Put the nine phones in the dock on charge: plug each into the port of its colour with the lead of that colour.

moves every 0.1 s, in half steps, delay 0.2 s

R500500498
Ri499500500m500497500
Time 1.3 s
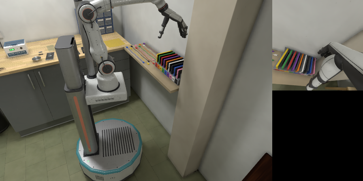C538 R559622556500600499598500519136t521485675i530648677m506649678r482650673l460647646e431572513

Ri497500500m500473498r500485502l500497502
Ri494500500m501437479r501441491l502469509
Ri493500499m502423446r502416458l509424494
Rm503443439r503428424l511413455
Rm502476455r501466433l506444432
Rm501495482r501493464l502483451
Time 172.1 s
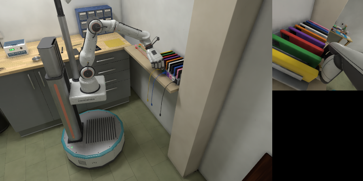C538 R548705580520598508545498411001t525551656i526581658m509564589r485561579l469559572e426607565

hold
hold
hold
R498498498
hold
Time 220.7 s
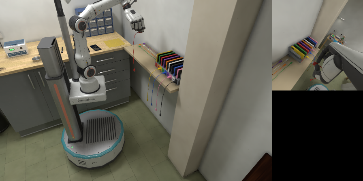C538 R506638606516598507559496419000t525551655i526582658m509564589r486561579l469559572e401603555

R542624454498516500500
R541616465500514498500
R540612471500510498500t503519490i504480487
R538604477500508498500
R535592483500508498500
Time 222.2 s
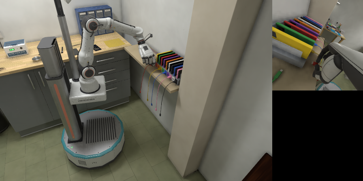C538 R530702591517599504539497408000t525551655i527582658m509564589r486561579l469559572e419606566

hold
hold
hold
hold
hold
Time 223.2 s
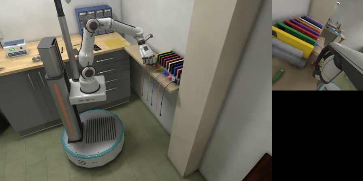C538 R530703591517598504539497408000t525551655i527582658m509564589r486561579l469559572e420606567

Rt504519490i502480486
hold
hold
hold
hold
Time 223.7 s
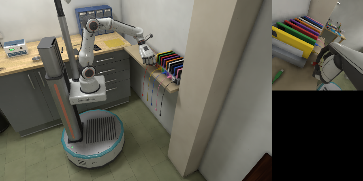C538 R530703591517598504539497408000t526551655i530581657m509564589r486561579l469559572e420606567

hold
hold
hold
hold
hold
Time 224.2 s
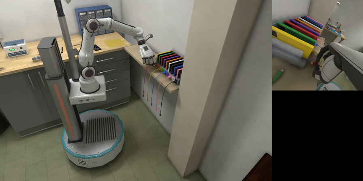C538 R530703591517598504539497408000t526551655i531581657m509564589r486561579l469559572e420606567

Rt504520490i499481488
hold
hold
hold
Rt505522488i501482490
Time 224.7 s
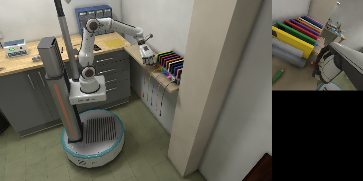C538 R530703591517598504539497408000t526551656i529581656m509564589r486561579l469559572e420606567

hold
R502500500t506525485i501488495
R506502502t500524485i500493501
R512506503500502498500t499520487i500497504
R517508507i499494501m500500501r500500501l501500501
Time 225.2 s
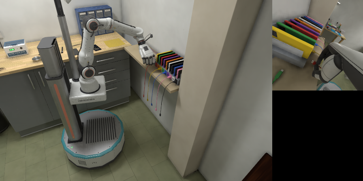C538 R530703592517598504539497408000t528551658i529567646m509564589r486561579l469559572e420606567

R519508507500500498500t502518490i497493498
R514502505t503518490i500489495
Rt504519490i501488494
Rt504519489i500487493r500500499
R498498498t505520489i503485492
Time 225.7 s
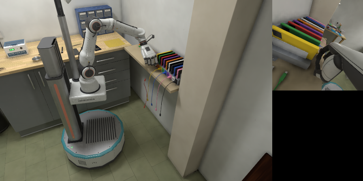C538 R535705593518598503539496408000t524557655i530571653m509564590r486561580l469559573e424607569

R498498498500500500500t505517490i503487493m500501497r499501497l500501498
Rt504512493i502492496m500501496r499501497l500501497
Rt503508495i501496498r500501497
Rt502503498i500501501m500501496r500501497l500501498
Rt501501498i499503501m500500501r500501500l500500501
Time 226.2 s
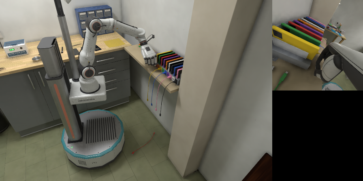C538 R535705593518598503539496408000t522557655i527572654m509565588r485562578l468560571e424607569

Rt502501498i500503502m500499505r500499504l501498504
Rm500498508r500498506l502497506
Rt501501499m500498507r500497506l502498505
Rt501502498i500499499m500499506r500498504l501499504
Rt501510495i501491495r500499503
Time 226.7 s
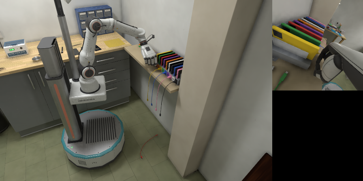C538 R535705593518598503539496408000t524556654i528575656m509564590r486561581l469558573e424607569

Rt502515492i501487492m500500499r500500499l500500499
Rt501509496i501492496m500500496r500501496l500501497
Rt501503498i501498499l501501497
Rt501498500i501503501m500500496r500501496l501501497
Ri500503501m500501497r499501498
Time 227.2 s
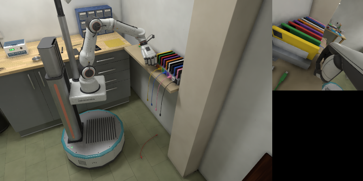C538 R535705593518598503539496408000t523558653i527573655m509563594r486559583l469558575e424607569

Rm500500501r500500501l500500501
Rt500501500i500499500m500500504r500499504l501499504
Rt501509496i501491495m500499505r500499504l501499504
Rt503517492i503484491m500500502r500500501l501500501
Rt503517491i503485490m500501497r500501497l500501498
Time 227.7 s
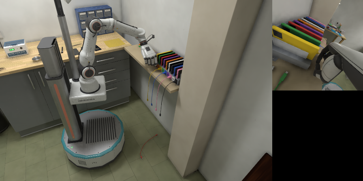C538 R535705593518598503539496408000t524556653i528576656m509563592r486560582l469558574e424607569

Rt502511494i503489494m500500496l500501497
Rt502507496i502494496m500500496r499501496l500501497
Rt501503498i501497498m500500497
Rt500498500i498501500m500501500r500500499
R500496498t500489501i498510501m500499507r500499502l500499502
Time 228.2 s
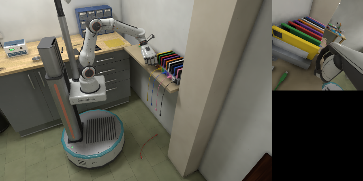C538 R535705593518598503539496408000t524559652i530573655m509563591r486560581l469559573e424607569

R498492498t500482502i498519502m499499513r500497508l501497507
R494486498t500483502i497519502m499501511r500498508
R486478495t500490501i498511501m499500509
R475470494i499503500r500500503l501500502
R461464491t500501500m500499503r500500503l501500502
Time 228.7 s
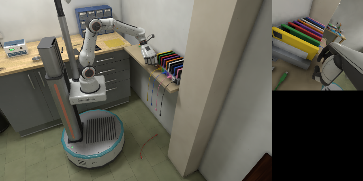C538 R534703593518598503539496408013t524542654i526591657m509562601r486558586l469556578e423607569

R449458490i499499499r500500503l501500502
R443454493500496500500r500500503l500500502
R441452495500492502500i500499500r500500503l500500503
R448454504498486502500
R455456516498478502500t500501500r500499502l501500502
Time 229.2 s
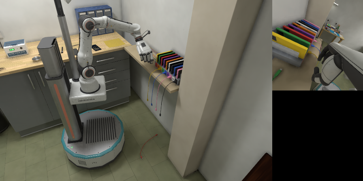C538 R524694592519598504540496408016t524540654i524594656m509562605r486558591l470556582e412604563

R466458531498466502500
R477460540498458500500
R484460547498452500500
R486460551500450502500
R486462551500450502500
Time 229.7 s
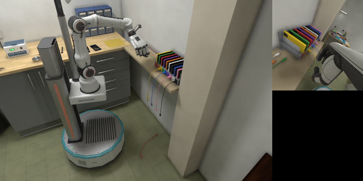C538 R513682597517598506561494421015t524541654i525593657m509562605r486557594l470556584e399603554

R488464549500450500500
R489468543502456500500
R491474535502466500500
R494482525502476500500
R497488516502484500500
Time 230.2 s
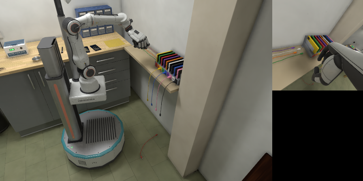C538 R509673611512599510590494456015t524541654i525593657m509562605r486557594l470556584e392603548

R498492506502492500500
hold
hold
hold
hold
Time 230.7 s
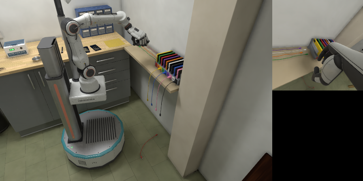C538 R508670615510599512595494469015t524541654i525593657m509562605r486557594l470556584e390604546

hold
B497499500
B488497500
B477493500
B467490500
B457487500
B450485499
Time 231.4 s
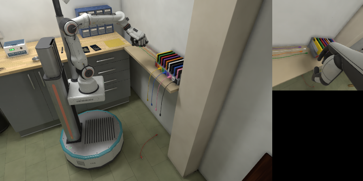C538 R504670613510599512595494468015t524541654i525593657m509562605r486557594l470556584e386604544

B444484499
B439482500
B436481500
B435481500
B436482500
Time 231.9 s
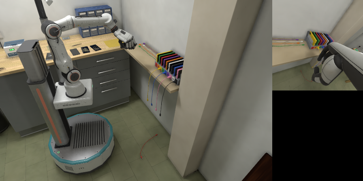C538 R478670600510599512595494468015t524541654i525593657m509562605r486557594l470556584e360604531

B439483500
B445484499
B452486499
B459488500
R502500500 B468491500
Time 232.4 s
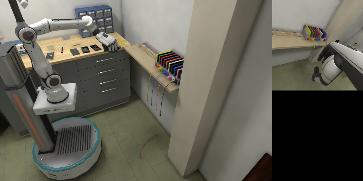C538 R447670584511599512595494468015t524541654i525593657m509562605r486557594l470556584e329604516

B478493500
B488496500
hold
hold
hold
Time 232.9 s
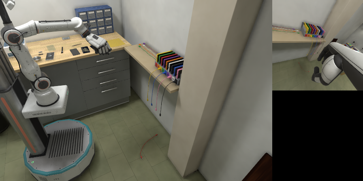C538 R432670577511599512595494468015t524541654i525593657m509562605r486557594l470556584e315604508

hold
hold
R500500498
R500506498e500506500
R500514498e500514500
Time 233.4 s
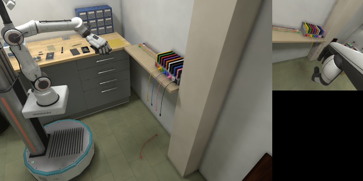C538 R433670577511599512595494468015t524541654i525593657m509562605r486557594l470556584e315604509

R500520498e500522500
R500526498e500528500
R498532498e500536500
R498538498e500542500
R500542500e500542500
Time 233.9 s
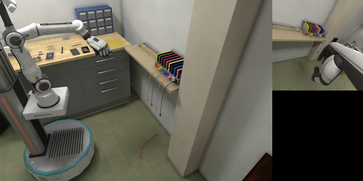C538 R433676577510599512595494468015t524541654i525593657m509562605r486557594l470556584e315608509

R500550500e500542500
R500550498e500542500
R500546498e500542500
R500540498e500542500
R500540498e500542500
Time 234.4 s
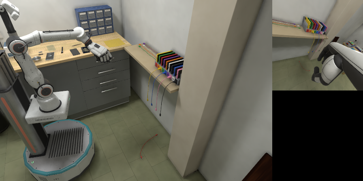C538 R433688577511599512595494468015t524541654i525593657m509562605r486557594l470556584e315619509

R500542498e500542500
R498540498e500542500
R498540498e500542500
R500542498e500542500
R500540498e500542500
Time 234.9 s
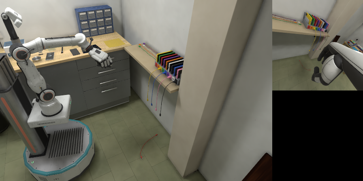C538 R433700577510599512595494468015t524541654i525593657m509562605r486557594l470556584e315630509

R500538498e500542500
R500540500e500542500
R500540500e500542500
R500542498e500542500
R500542498e500542500
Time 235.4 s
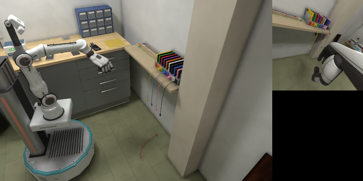C538 R433711577511599512595494468015t524541654i525593657m509562605r486557594l470556584e315642509

R500540498e500542500
R500540498e500542500
R498540498e500542500
R498540498e500542500
R500542500e500542500
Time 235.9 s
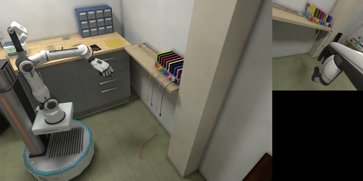C538 R433723577510599512595494468015t524541654i525593657m509562605r486557594l470556584e315653509

R500540500e500542500
R500542498e500542500
R500538498e500542500
R500540498e500542500
R500540498e500542500
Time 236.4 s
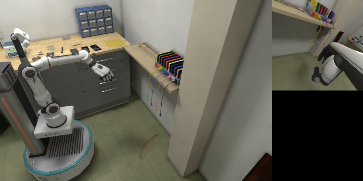C538 R433734577511599512595494468015t524541654i525593657m509562605r486557594l470556584e315665509

R500544498e500542500
R500542500e500542500
R500538500e500542500
R500542498e500542500
R500540498e500542500
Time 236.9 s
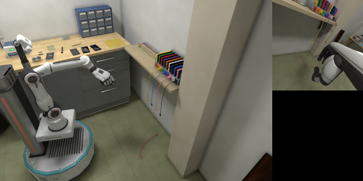C538 R433745577511599512595494468015t524541654i525593657m509562605r486557594l470556584e315676509

R498538498e500542500
R498540500e500542500
R500540500e500540500
R500540498e500542500
R500534498e500542500
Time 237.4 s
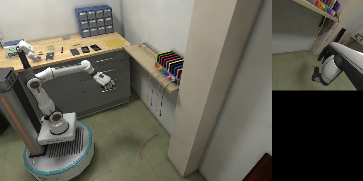C538 R433757577511599512595494468015t524541654i525593657m509562605r486557594l470556584e315687509

R500528498e500540500
R500520500e500530500
R500514500e500518500
R500506500e500508500
hold
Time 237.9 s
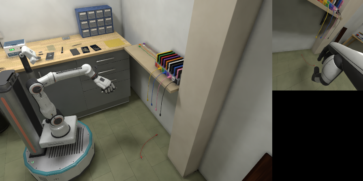C538 R433765577511599512595494468015t524541654i525593657m509562605r486557594l470556584e315698509

R500500498
hold
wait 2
R531528491504518506500
R563558481509536509500
R576578474509542513500
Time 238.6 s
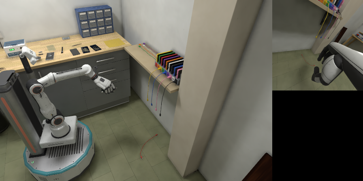C538 R433765577511599512595494468015t524541654i525593657m509562605r486557594l470556584e315699509

R574576468509544511500
R571580462509546509500
R569584456507546507500
R564588453504544506500
R562592447504546506500
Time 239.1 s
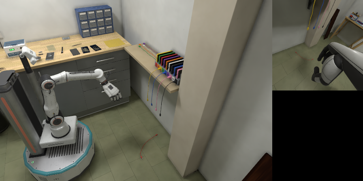C538 R451784571505598518576508436015t524541654i525593657m509562605r486557594l470556584e334699523

R557596441504548506500
R553598437504546506500
R547602432502546504500
R540604428500548504500
R534604425500546504500
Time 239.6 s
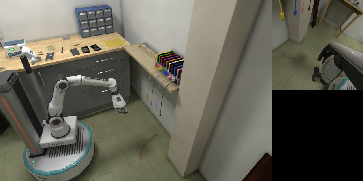C538 R467808557506598521542516411015t524541654i525593657m509562605r486557594l470556584e357706531

R528608421500546504500
R519610418498546502500
R511612415496548502500
R503614413496548502500
R497616414494546502500
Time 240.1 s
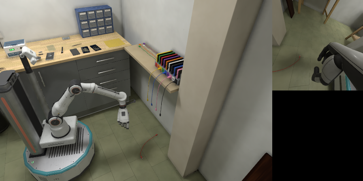C538 R477838537510598518500518402015t524541654i525593657m509562605r486557594l470556584e380719532

R487616413494546504500
R477614414494546504500
R469616412492546503500
R461618413490544503500
R451618414488544505500
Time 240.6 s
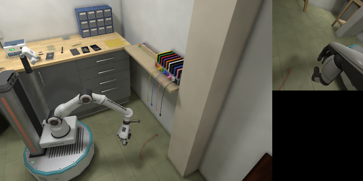C538 R476869513512599509456513411015t524541654i525593657m509562605r486557594l470556584e398739527

R441616417488546505500
R433612421488544505500
R425614422486544505500
R416610429486544505500
R413602437487540507500
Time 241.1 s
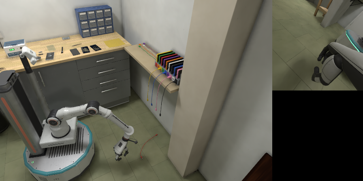C538 R462902489508600495423503437015t524541654i525593657m509562605r486557594l470556584e410762516

R445560464492524505500
R481518488
hold
R502496502
hold
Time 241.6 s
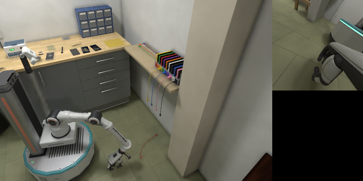C538 R446922475501599485408495461015t524541654i525593657m509562605r486557594l470556584e412779508

hold
R502498502
hold
hold
hold
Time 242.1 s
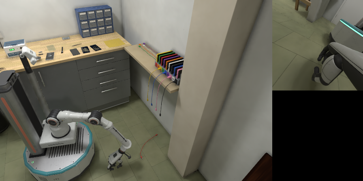C538 R447922475501599485408495460015t524541654i525593657m509562605r486557594l470556584e412779508

B503501500
B510503500
B521506500
B531509500
B541512500
R500500502 B549514500
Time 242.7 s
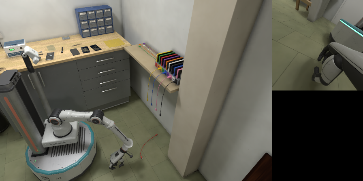C538 R452922478501599485408495460015t524541654i525593657m509562605r486557594l470556584e416779510

B555516500
B560517500
B564519500
B564519500
B563519500
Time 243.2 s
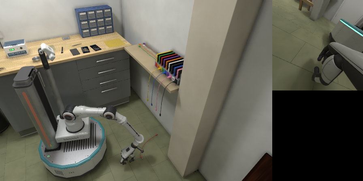C538 R479922492501599485408495460015t524541654i525593657m509562605r486557594l470556584e441779522

B560517500
B557516500
B551515500
B542513500
B533510500
